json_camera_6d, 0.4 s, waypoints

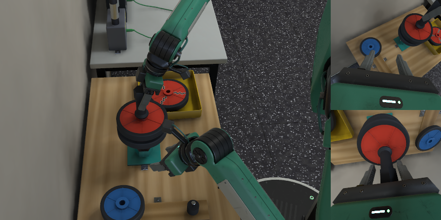R -75 -34 1208, -36 70 62, 13 70 -71, 58. L -7 129 1016, -53 22 82, 61 -58 54, 58. Camera 1125, 0 -69 -73
{"right": {"position": [-0.075, -0.034, 1.208], "rotation": [0.924, 0.170, 0.343, 0.134, 0.695, -0.706], "gripper": 0.058}, "left": {"position": [-0.007, 0.129, 1.016], "rotation": [-0.595, -0.785, -0.171, 0.608, -0.579, 0.544], "gripper": 0.058}}

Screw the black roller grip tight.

{"right": {"position": [-0.078, -0.044, 1.195], "rotation": [1.000, 0.022, -0.008, -0.022, 0.729, -0.684], "gripper": 0.058}, "left": {"position": [-0.007, 0.129, 1.016], "rotation": [-0.594, -0.786, -0.171, 0.608, -0.579, 0.544], "gripper": 0.058}}
